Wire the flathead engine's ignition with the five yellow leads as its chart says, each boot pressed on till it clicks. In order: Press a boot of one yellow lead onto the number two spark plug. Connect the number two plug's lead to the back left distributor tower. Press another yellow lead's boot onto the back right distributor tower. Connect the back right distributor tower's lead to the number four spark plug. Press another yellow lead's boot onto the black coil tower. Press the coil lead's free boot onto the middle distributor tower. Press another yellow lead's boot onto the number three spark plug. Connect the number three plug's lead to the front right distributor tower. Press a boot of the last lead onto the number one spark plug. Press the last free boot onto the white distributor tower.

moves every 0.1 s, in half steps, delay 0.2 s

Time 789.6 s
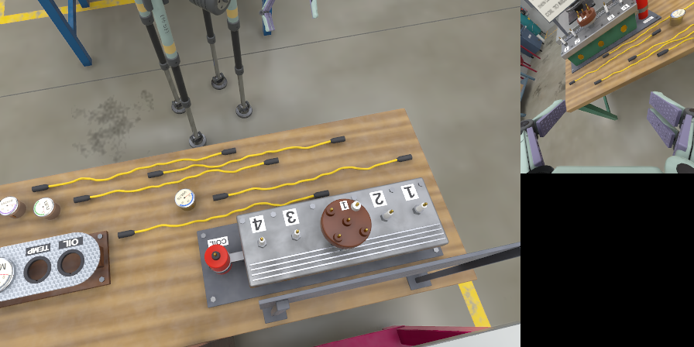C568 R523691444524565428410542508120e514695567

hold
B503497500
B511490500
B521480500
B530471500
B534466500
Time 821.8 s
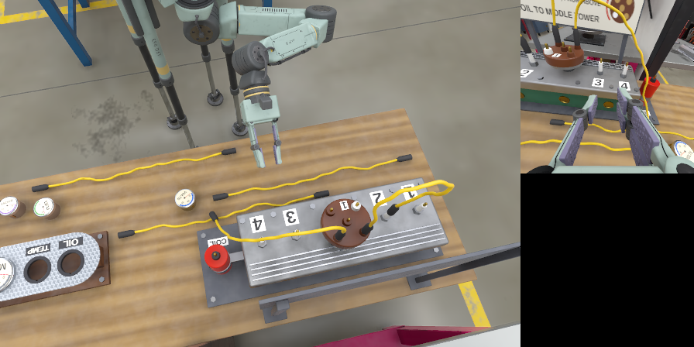C568 R503704347517546413404487474032e546712465

R393584476525506519500
R401586470525506519500
R415586465523506517500
R438578461519504515500
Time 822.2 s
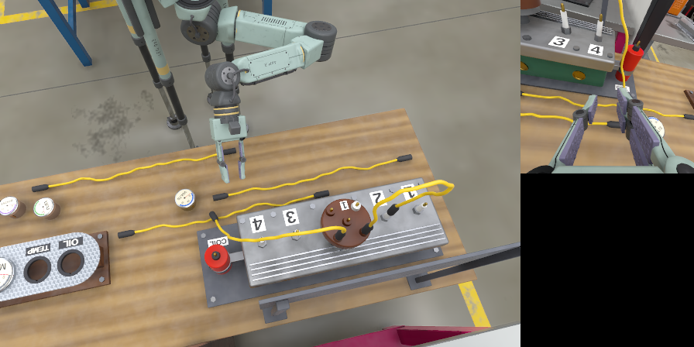C568 R483718344509560420405480474032e544711447

R459564462516504513500
R477550465512504510500
R493526480506502506500
hold
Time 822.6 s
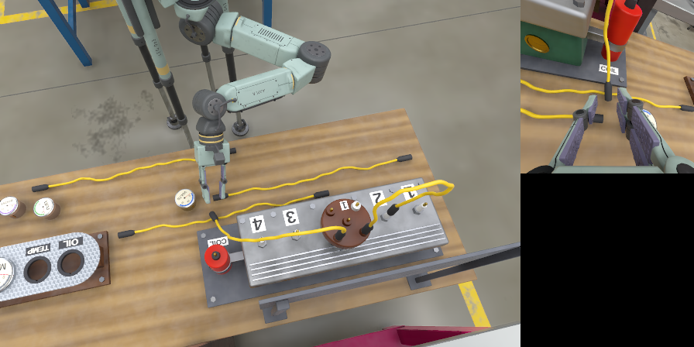C568 R468736335498572431407473474032e539715431

hold
hold
hold
R501514486500500500494
R501528472502500500500
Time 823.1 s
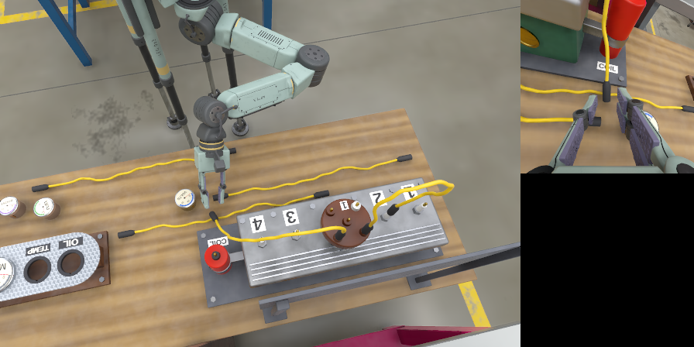C568 R468738333497573432408472474032e538717430

R499536466
R501532468
R499526476500500500500
R499518484
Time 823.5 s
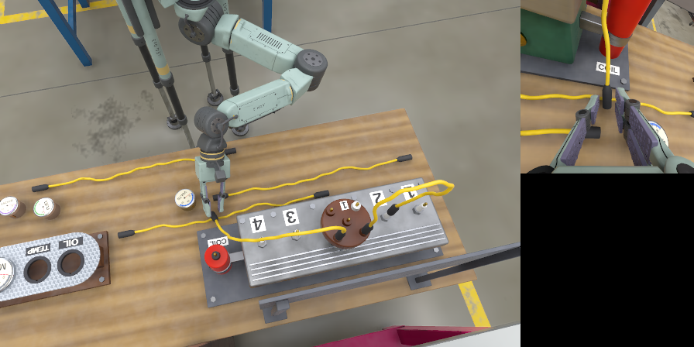C568 R468743329497574433408472474026e536719427

R500510492
hold
R500500500
R500500500500500500474
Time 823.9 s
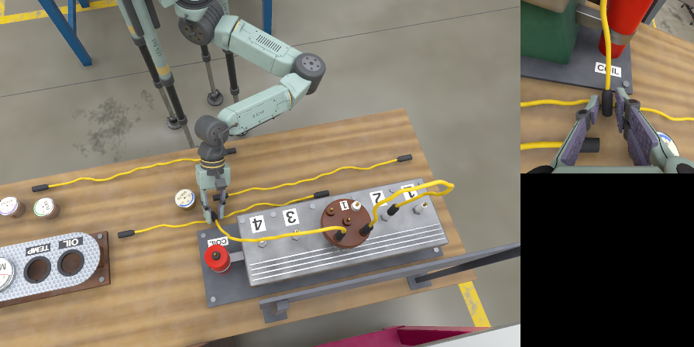C568 R468747325497574433408472474026e535721425

hold
R500500500
hold
hold
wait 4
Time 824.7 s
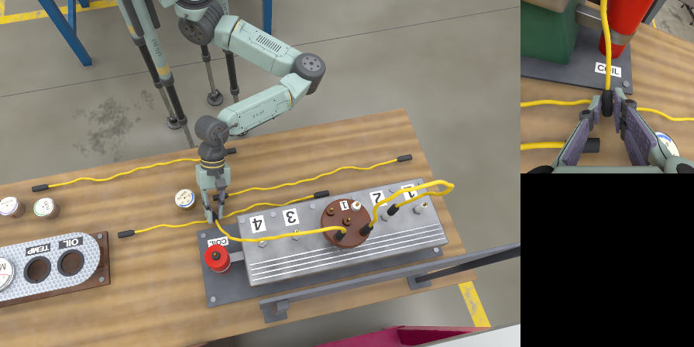C568 R468747325497574433408472474019e535721425

hold
hold
hold
R500474500496498498500
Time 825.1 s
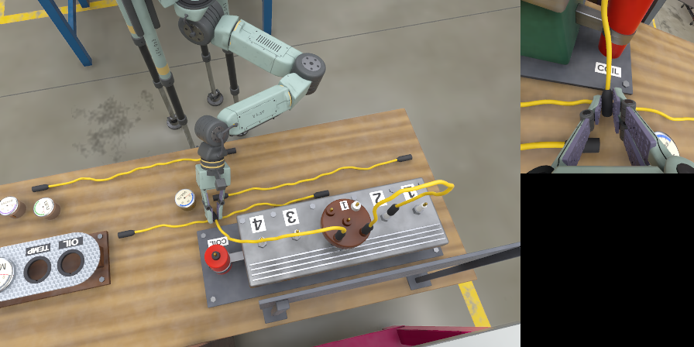C568 R468747325497574433408472474017e535721425

R504446498492498494500
R508416496483494485500
R516398495475492479500
R528382491467490475500e504434502
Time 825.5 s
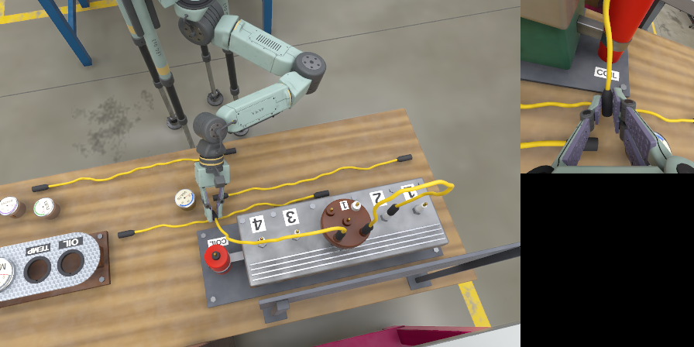C568 R468743325498573431408472473017e535719425

R543380488465488475500e506438510
R559382482463488472500e509448520
R571390477463488472500e509456526
R582402463463488472500
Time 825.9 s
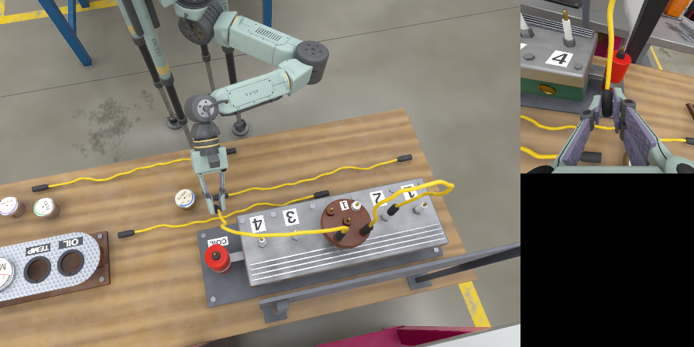C568 R474719323514555418406482472017e536706425

R584418449463488472500
R579446433465488473500
R565470427471490477500
R545492432479494483500e491506480
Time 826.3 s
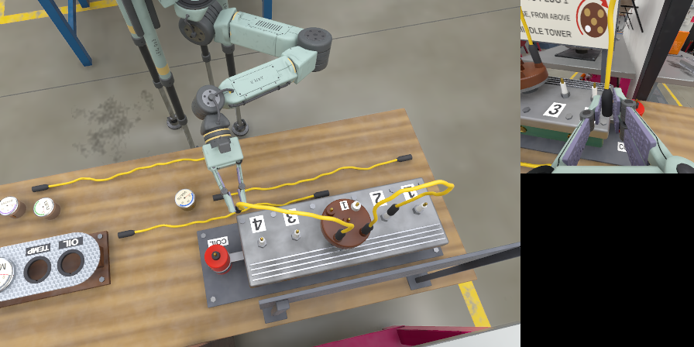C568 R490698316530528409406493467017e538700430

R528504449488496492500e491474486
R513506471e492466492
Re498480500
R500504498
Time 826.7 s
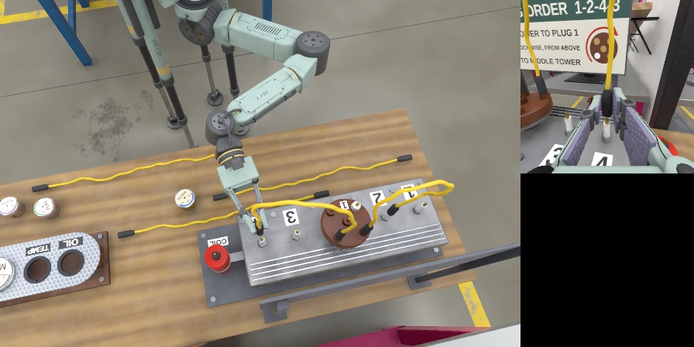C568 R500694304537510408407499463017e536700427

hold
hold
hold
hold
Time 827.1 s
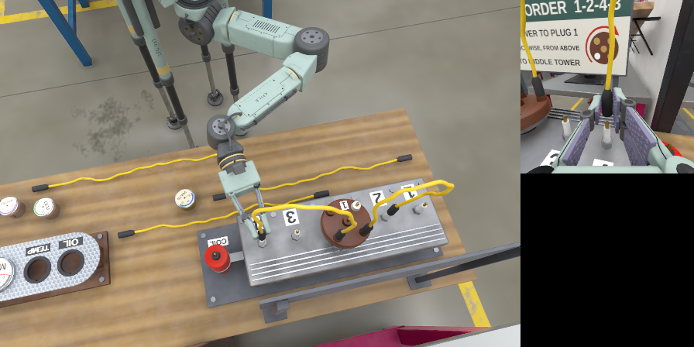C568 R501695301538509408407499462017e536697426

R498512500e498474504
R500522502e496444512
R500522502e492438510
R502520500500500500500e488440508
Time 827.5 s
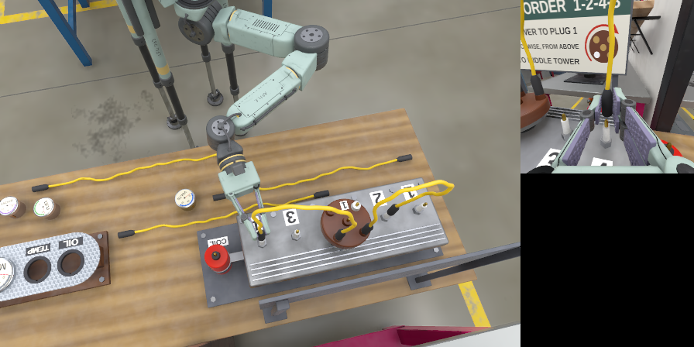C568 R500695301538509408407499462017e536695426

R498518498e484438503
R500520500e478432503
R498520500e468424499
R500526500e458416496
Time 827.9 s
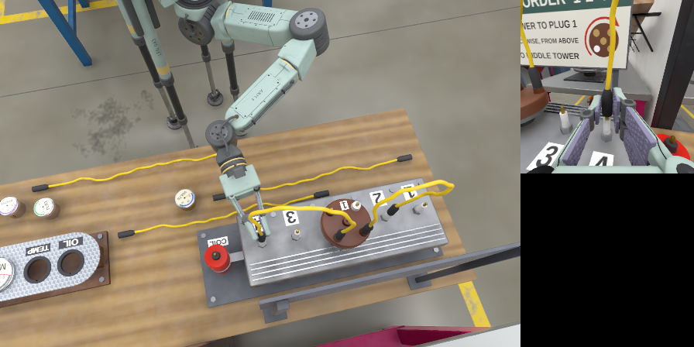C568 R500700301538508408407499462017e533682428

R498532500e452420492
R500538502506500502500e452430490
R502536502e468458495
hold
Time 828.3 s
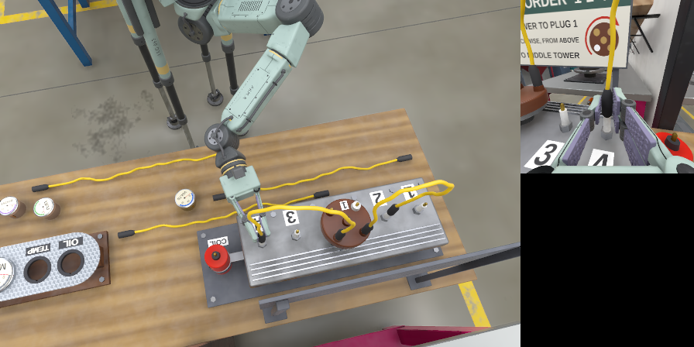C568 R501702301538506408408500462017e525666427

hold
hold
R500514500e510510504
R500502500506500504511e518518509
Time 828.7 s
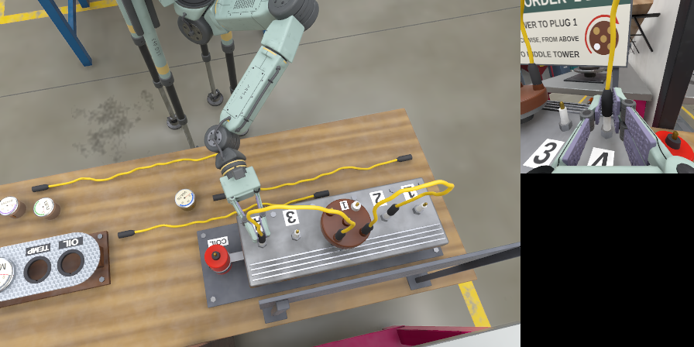C568 R501703301538505408408500462017e521661427

R500500500e520520509
Re516520505
hold
hold
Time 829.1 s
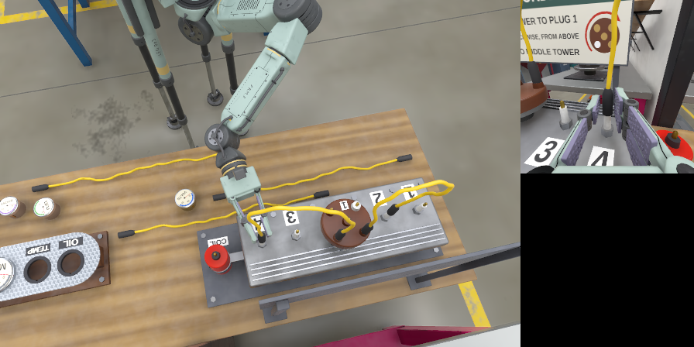C568 R501703301538508408408499462023e524663428

hold
R485500521e518520509
R466502543502498502500e530540511
R448508550509490516500e522548491
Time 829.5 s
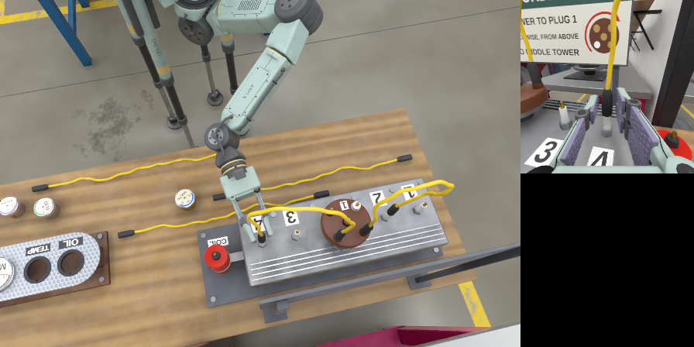C568 R500702301538508408408499462028e524665428

R432514543517478533504e504550458
R419522535522472543500e477536431
R409530526526468547500
R405532518528466549500
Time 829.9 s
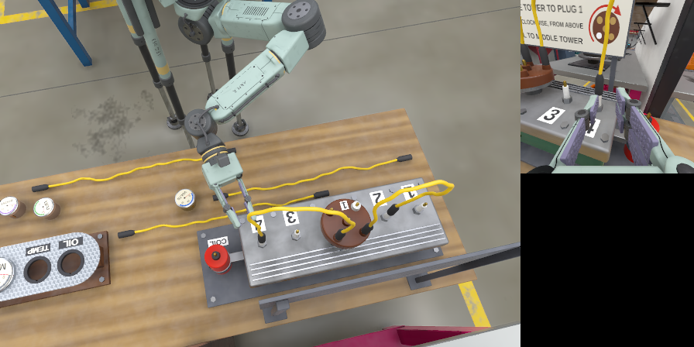C568 R491704310543518412411491455028e528673426

R401534514528466549500
R404534508526468549500
R404534504526468549500
R402536500528466549500e423528427
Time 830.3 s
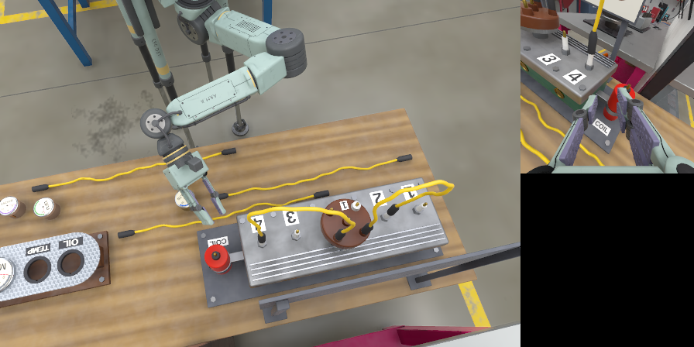C568 R470711315549553431433473431032e517678408

R404536498526468547500e424504445
R406536496526468547500e430502455
R404534494524468549500e433500463
R404536494524468549500e439514466
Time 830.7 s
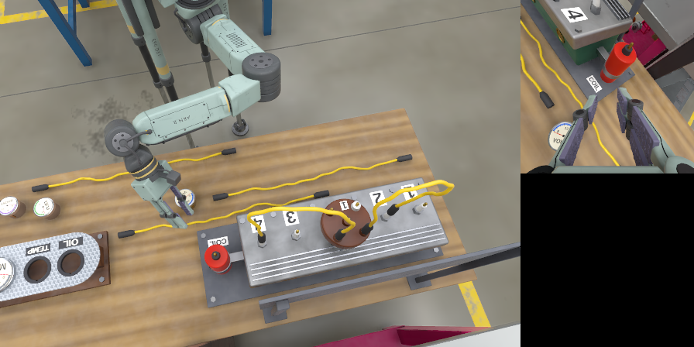C568 R450718315539580455462469413032e502683393

R406536494524468549500
R406538494526468549500
R408540494524470549500
R412538494522472547500
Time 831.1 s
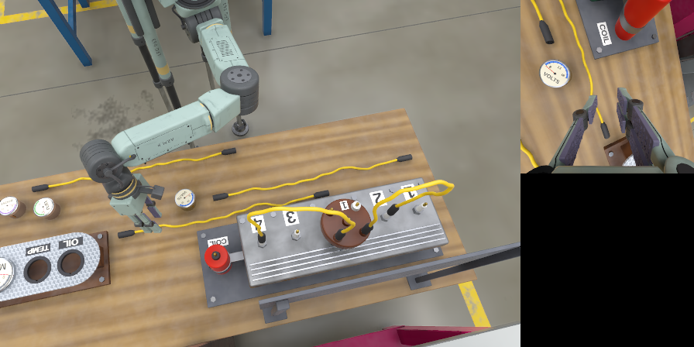C568 R430726314516596478494479402032e488686385

R424536495520474541500
R440536496515482529500
R458534496507490516500
R480518499502496506500
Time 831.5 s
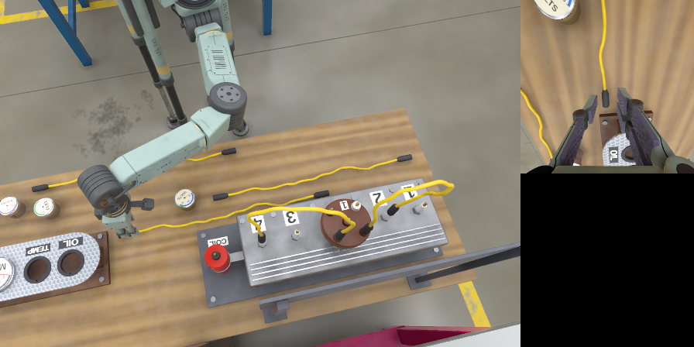C568 R414733313490599494516495401032e480696380

R494506500500498502500
hold
hold
R498520498
R494540498
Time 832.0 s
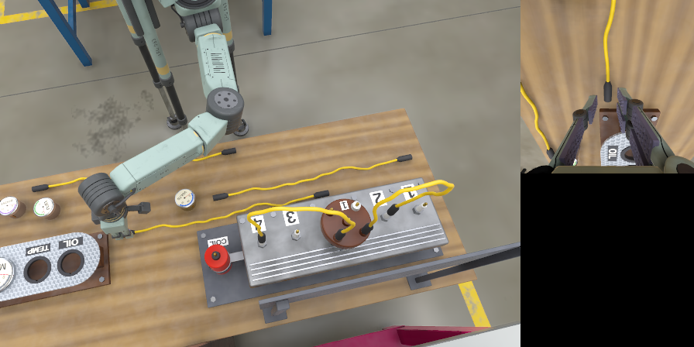C568 R408737312483599497521500402032e477699379

R492550498
R492546498
R494536498
R496526500
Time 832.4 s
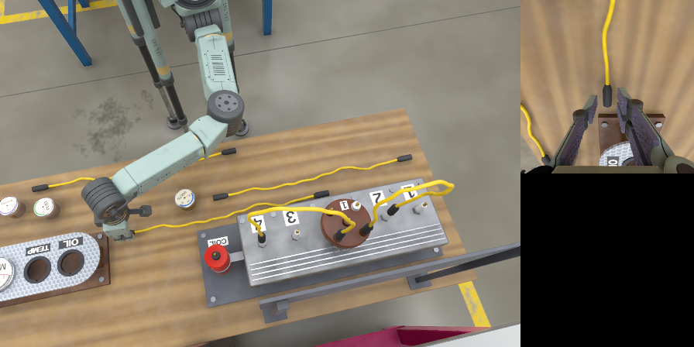C568 R407744312483599497521500402032e478703379

R498514500
hold
hold
R500500500500500500468
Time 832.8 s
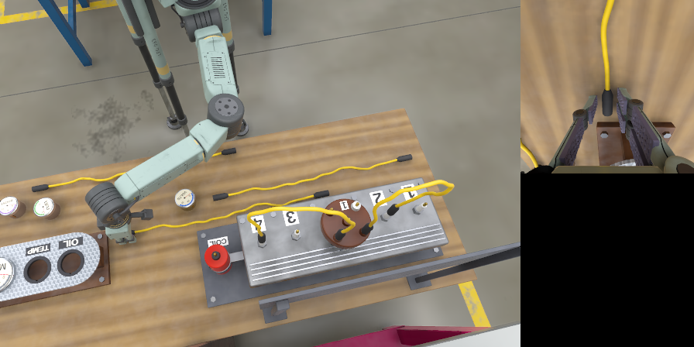C568 R406749312483599497521500402032e477706379

hold
hold
hold
hold
hold
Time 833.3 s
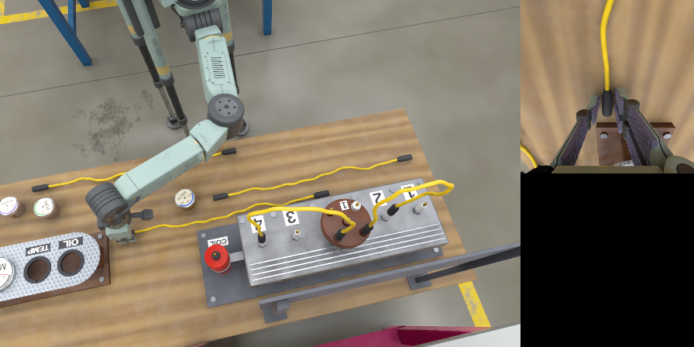C568 R406750312483599496521500402021e477706379

hold
hold
hold
hold
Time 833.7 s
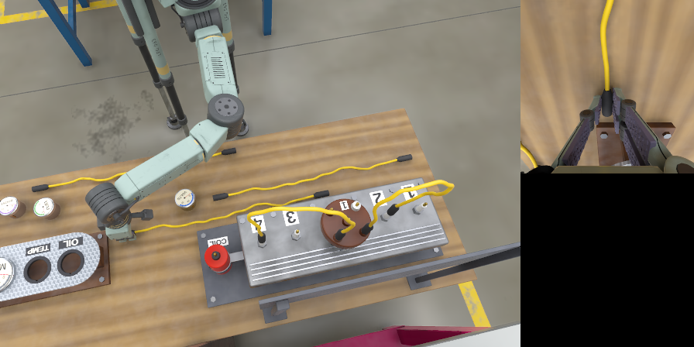C568 R406750312483599496521500402017e477706379

R506480498498504496500
R512458498494508490500
R524444497487516477500
R538444494481524467500
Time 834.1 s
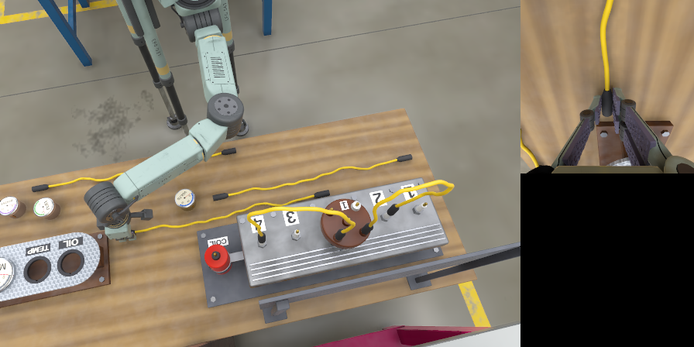C568 R407748312484599496520499402017e477705379

R552442490478530459500
R560442490476534455500
R566444491474534453500e519450515
R569450489476532455500
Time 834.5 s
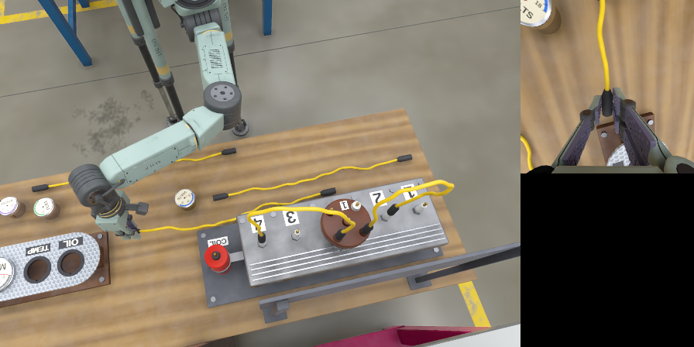C568 R414737310503599485503485401017e477694380

R573454487476534453500
R573454487476534455500
R573456487474534455500
R573456487476534455500
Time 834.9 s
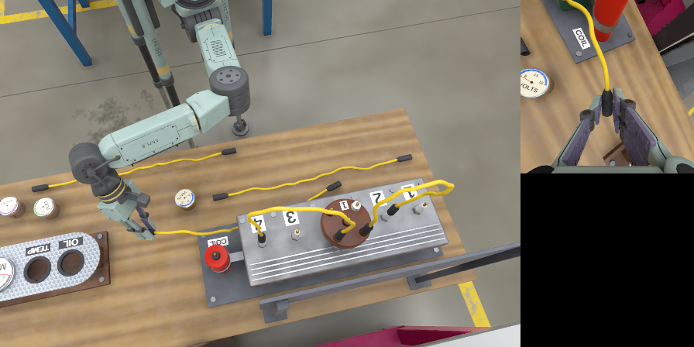C568 R430725308531587461468471410017e483684384

R571460487476532455500
R573460487476532455500e561488536
R573460485474534455500e571512535
R575460483474534455500e574516541
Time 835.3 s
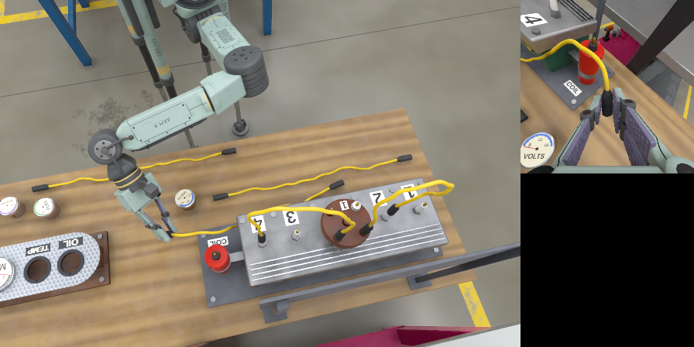C568 R445716305543565438438471427017e493675391

R573460481474534455500e568498551
R571462479474532455500
R565468475476530457500e560494554
R559478472480528461500e558522544
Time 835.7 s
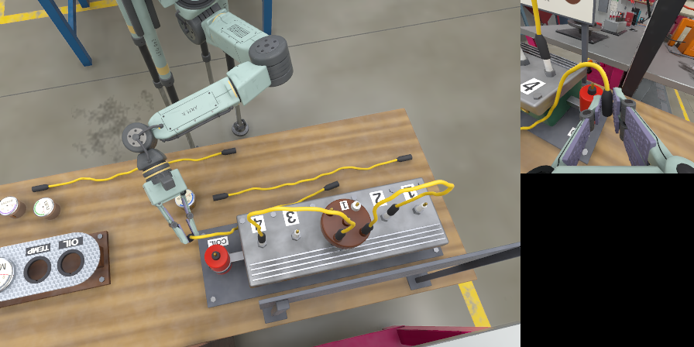C568 R460708301542538418416484449017e508676400

R547488470487520473500e545530530
R535496469493512486500e525520517
R519500481
hold
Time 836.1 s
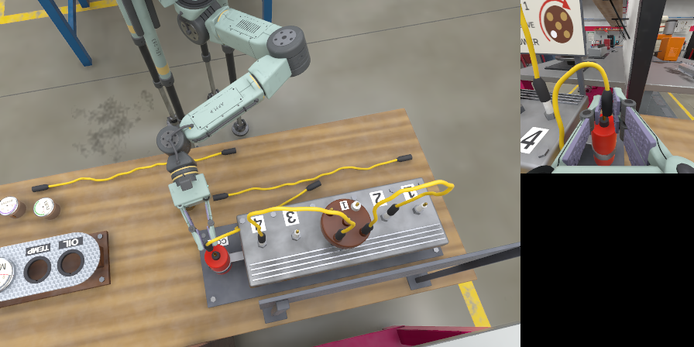C568 R471704295534518408406499466017e519678409

R502500500
hold
hold
hold
